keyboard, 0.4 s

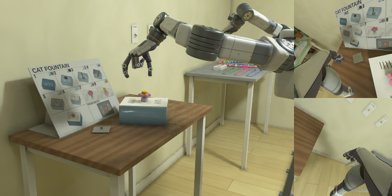R 418 135 1654, 0 100 0, -68 0 73, 96, tips 15 -12 123, 21 106 124, 4 106 125, -13 107 122, -28 104 102. L -34 196 1194, 0 100 0, 96 0 29, 81, tips 15 2 124, 24 -94 125, 6 -95 125, -10 -40 66, -22 -39 59. Base. Camera 434, 0 24 97, 100 0 0

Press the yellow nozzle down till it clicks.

esc
